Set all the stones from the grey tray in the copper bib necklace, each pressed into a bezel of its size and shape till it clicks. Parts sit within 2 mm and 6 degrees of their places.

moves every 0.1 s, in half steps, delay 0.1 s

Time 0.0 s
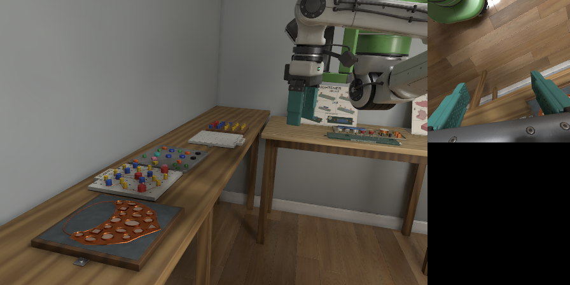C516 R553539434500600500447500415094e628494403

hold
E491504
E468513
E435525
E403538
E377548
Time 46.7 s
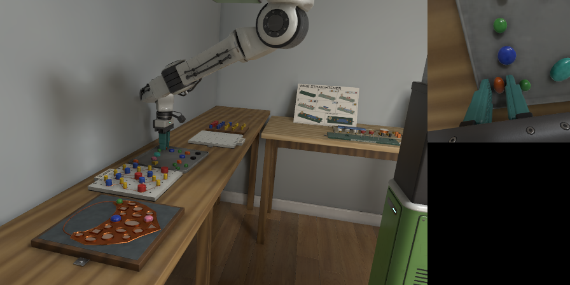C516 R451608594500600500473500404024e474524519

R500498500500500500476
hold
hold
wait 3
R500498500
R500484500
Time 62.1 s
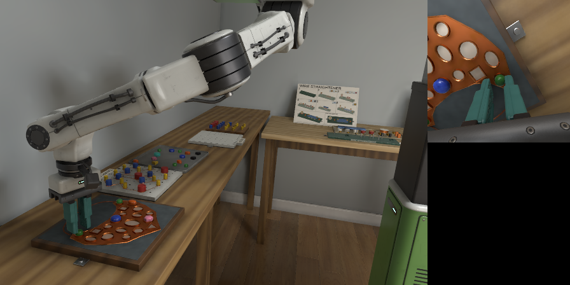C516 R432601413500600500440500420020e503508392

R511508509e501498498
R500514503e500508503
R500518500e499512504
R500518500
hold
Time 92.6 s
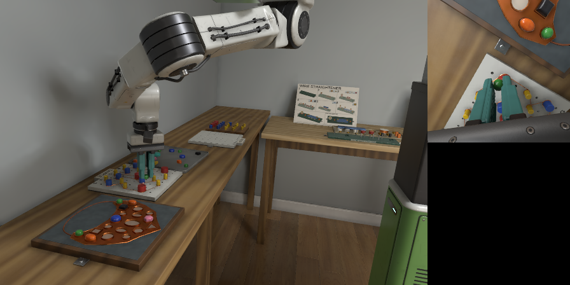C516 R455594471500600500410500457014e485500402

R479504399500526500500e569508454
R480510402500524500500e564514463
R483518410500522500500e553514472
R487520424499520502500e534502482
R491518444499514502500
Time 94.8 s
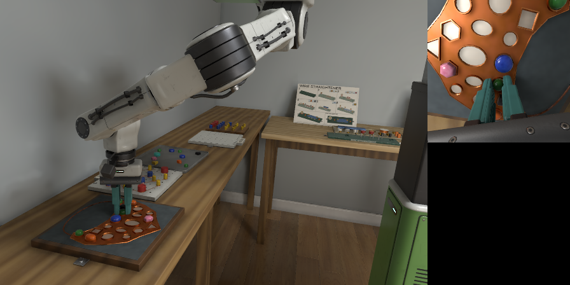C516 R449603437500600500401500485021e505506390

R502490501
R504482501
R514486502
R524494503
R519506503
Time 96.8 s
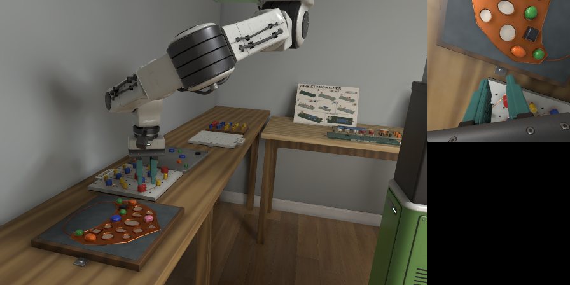C516 R459594465500600500404500472025e495507396

R527498606500486500500e439536563
R528500604500486500500
R528500604500486500500
R527500606500488500500
R527500606500488500500
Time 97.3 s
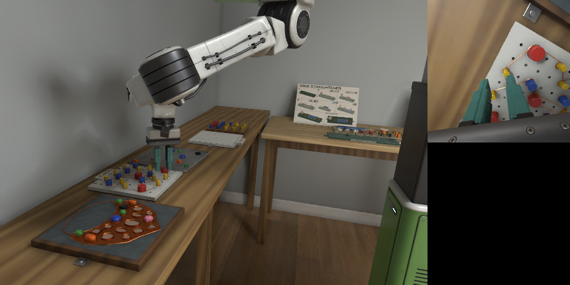C516 R466594493500600500408500460025e479517413

R527500606500486500500e454536595
R527500606500486500500
R528500604500486500500
R528500604502486501500
R527498606502486501500
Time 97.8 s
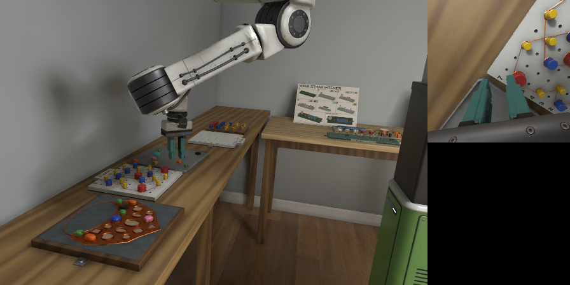C516 R474594521500600499414500449025e468527439

R527498606500486500500e483520607
R527500606500486500500e487514609
R528500604502486501500e496512608
R528500604502488501500e504510605
R525506605503488500500e510508604
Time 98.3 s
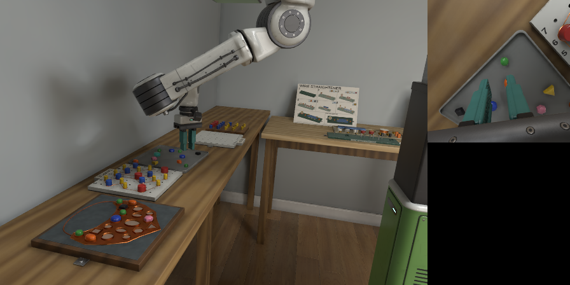C516 R481594549500600499421500438025e465532469

R525516602501486498500
R524528593500486500500
R521534582502488501500
R515534561502492501500
R510528540502494501500
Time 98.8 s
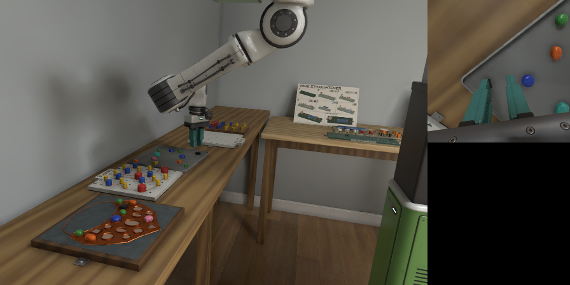C516 R488599575500600499429500429025e470535495

R503516521
hold
hold
hold
hold
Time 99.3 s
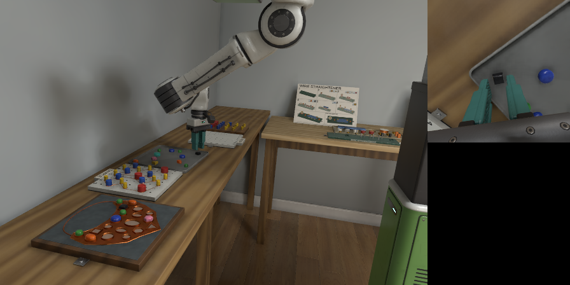C516 R489603581500600500431500427025e472537500

hold
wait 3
R500514500
R500526500e504506501
R503526500e504504501
R501518498
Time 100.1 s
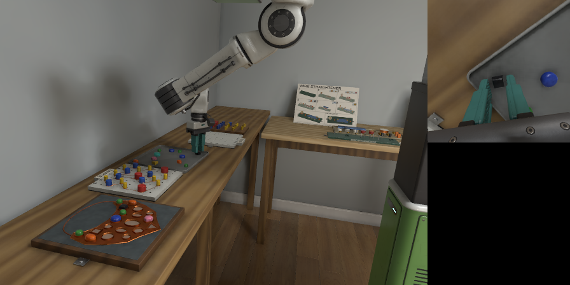C516 R489606580500600500431500428025e473537500

hold
R500502500
hold
hold
R500500500500500500475
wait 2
R500498500
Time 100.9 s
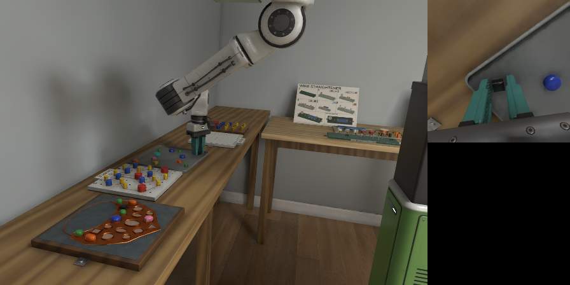C516 R489608580500600500431500428025e473538500

hold
hold
R500496500
R500484500
R498470496
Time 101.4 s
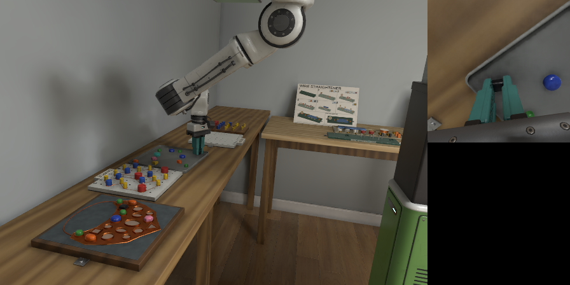C516 R489608580500600500431500428016e473538500

R493458475500496500500
R485452447500494500500
R478452425500492500500e472490422
R473458410498492499500e473490410
R471474400498492499500e482496399
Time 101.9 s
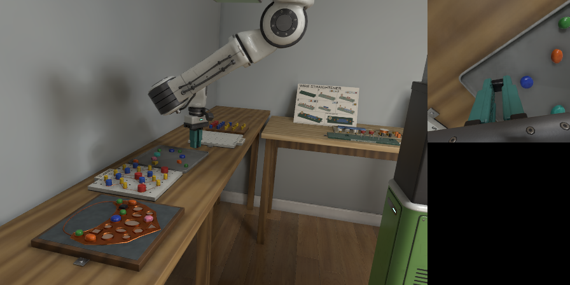C516 R486597571499600501434500425016e469536489

R469486396498492499500e493502393
R469494393498490499500e500502391
R469500393498490499500e507498389
R468500394500492500500e514494390
R469500396500492500500e520490392
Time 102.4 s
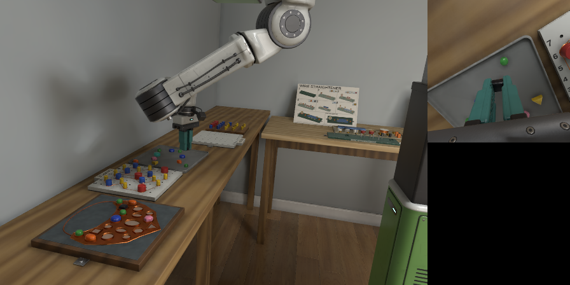C516 R478594543500600500440500420016e467535461

R469500396498490499500e524488394
R468500394497490500500e529484398
R468500394499492502500e536482398
R470500394500492500500e542478401
R469498393498492499500
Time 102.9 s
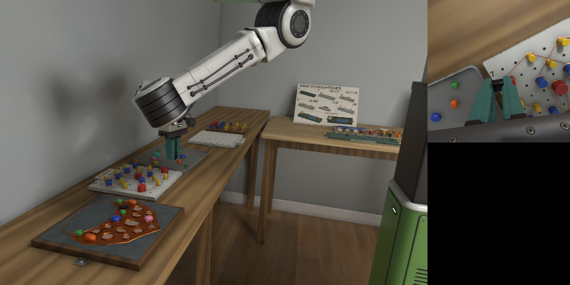C516 R469594515500600500447500415016e474532433

R468500394498490499500
R468500394500490500500
R469500396500492500500
R469498396500492500500e554468433
R469500396499490502500e551466439
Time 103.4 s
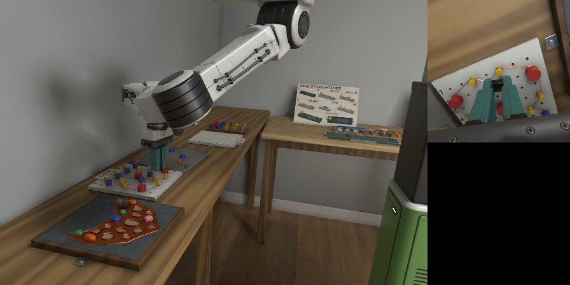C516 R461594487500600500454500411016e489526410

R468500394498490499500
R468498394498492499500
R468498394500492500500
R469500396499490502500
R469500396499490502500e542478470
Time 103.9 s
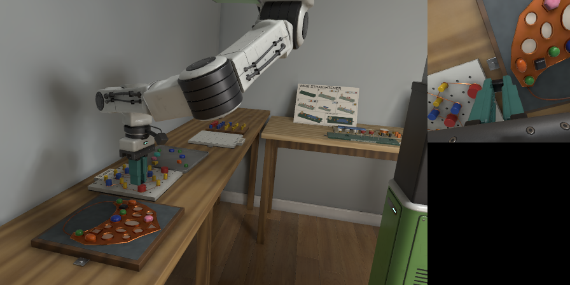C516 R453593462501600500461500408016e503518396

R469500396500492500500e538480475
R469502396500492500500e533486481
R468508397500490500500e526490486
R471514403499492502500e519494490
R475518414499492502500e512502495
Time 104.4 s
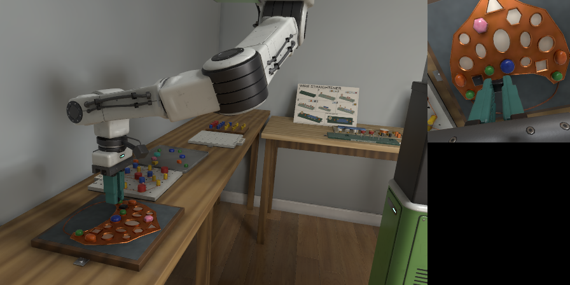C516 R444594431501600500469500405016e512514390

R482520433499494502500e506506500
R486518453500496500500
R493510475
hold
hold
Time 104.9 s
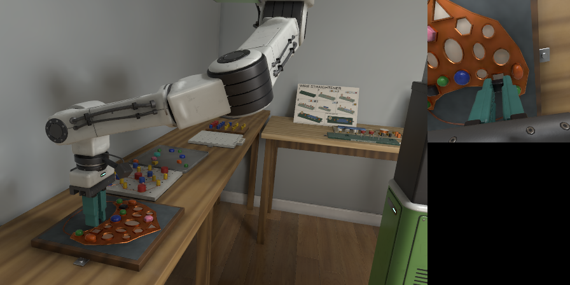C516 R439599415500600500474500403016e514515389

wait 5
R502498501
hold
hold
R500500500
R500506500
R502516501
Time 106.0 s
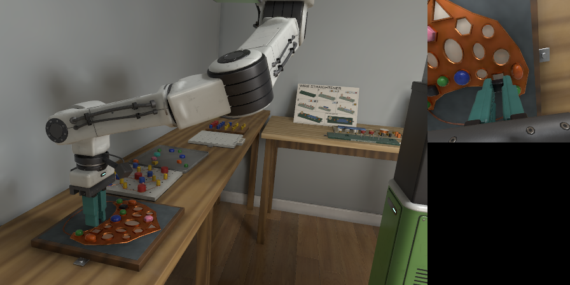C516 R439599415500600500474500403016e514515389

R502522501
R500520500
R500512500
R500506500
hold
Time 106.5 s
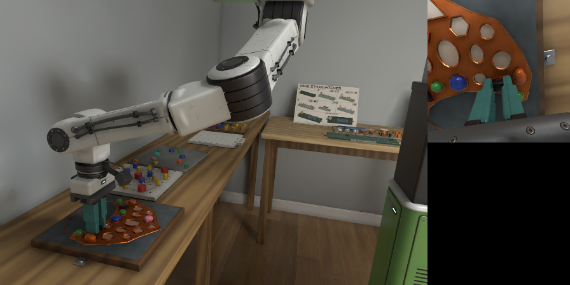C516 R439603415500600500474500403016e514518390

hold
R500498500500500500510
R500498500500500500506
hold
R502500501
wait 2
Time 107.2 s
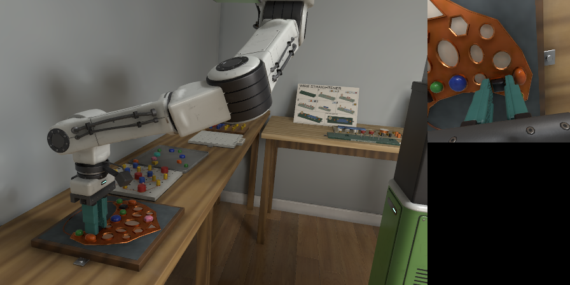C516 R439603416500600500474500403022e513518391

R500498500
R500490500
R500482503
R502484515
R504494525
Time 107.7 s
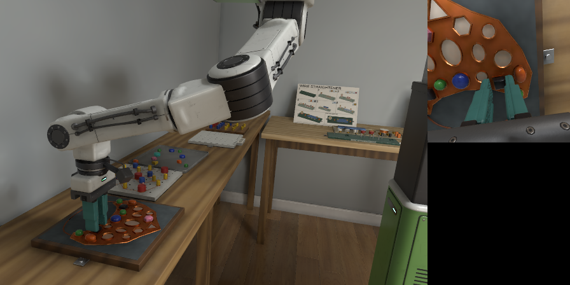C516 R440601416500600500474500403022e514517390

R504506520
R502514507
R502516501
R502520501
R502520501
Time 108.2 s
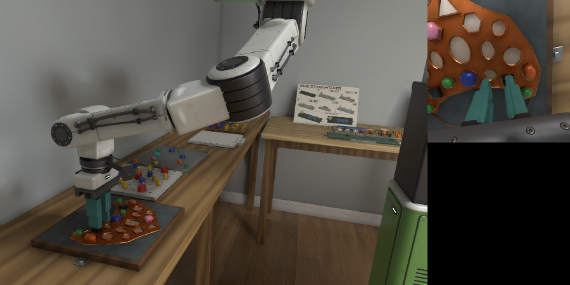C516 R440602419500600500474499403022e513518391

hold
hold
R502504501503500500503e498496499
R503488505e502488494
R510472530
R519462560
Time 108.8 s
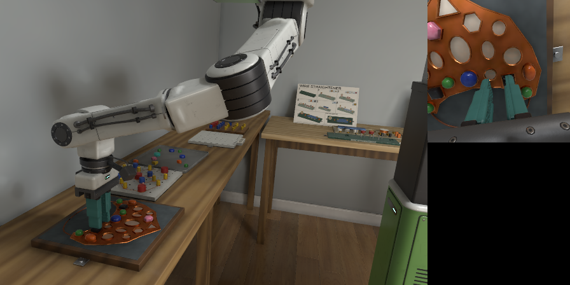C516 R440601420500600500474500403022e513517390

R527466585
R532474597
R534484604e473504513
R535494608e464510519
R535498608
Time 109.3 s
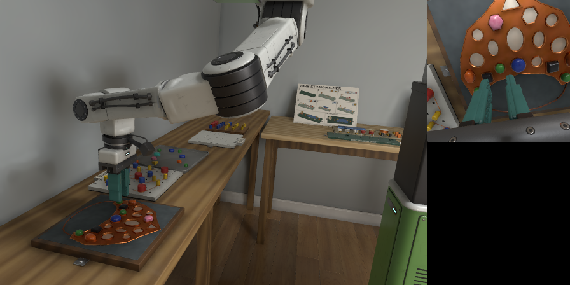C516 R447594441500600500474500403025e510516391

R537500607500498500500
R535500605
R534500607e449526543
R534498607501500498500
R535500605
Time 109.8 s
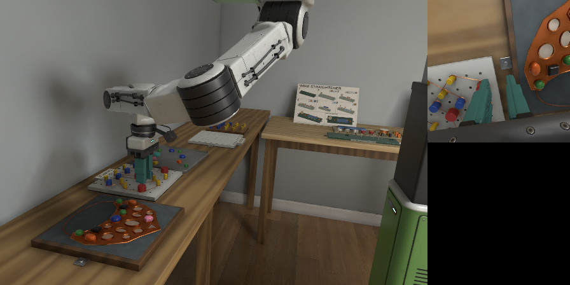C516 R457594470499600500475500403025e499522400

R535500605
R534500607
R535498608e444530579
R535500608e446528586
R535500605e454530592
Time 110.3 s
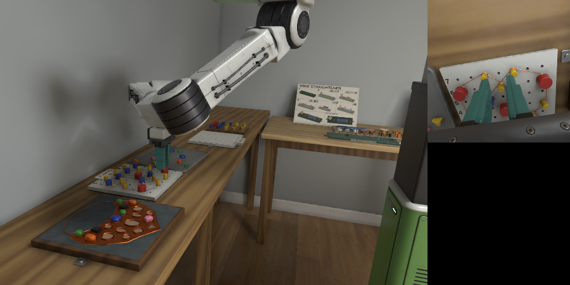C516 R466594498500600500475500403025e485531418

R535502605500498500500e460532598
R535506605e467530601
R534514604e475528601
R529526595e485528593
R527534582e494526580
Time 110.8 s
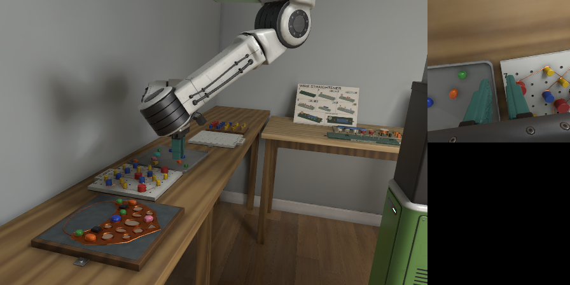C516 R475595526500600500476500403025e474539444

R520534563
R516528543
R508516521
R502504507
hold
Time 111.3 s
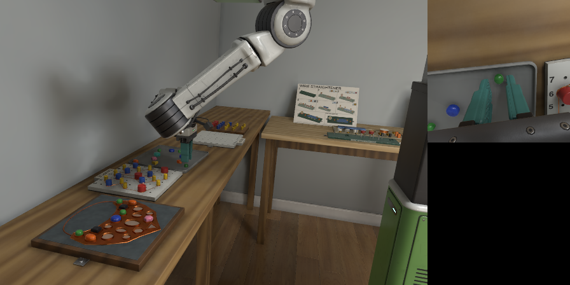C516 R480603541500600500476500403025e474544459

hold
R500514500
R498526499
R500526500
R501518498
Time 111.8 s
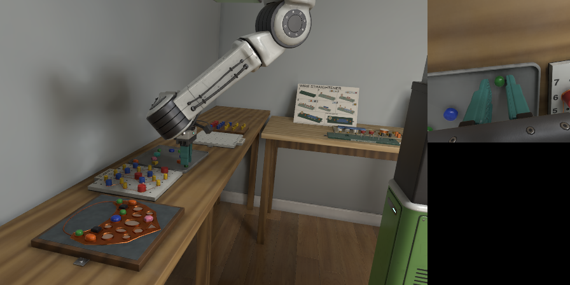C516 R480606541500600500476500403025e475545459

hold
R500502500
hold
hold
R500500500500500500475
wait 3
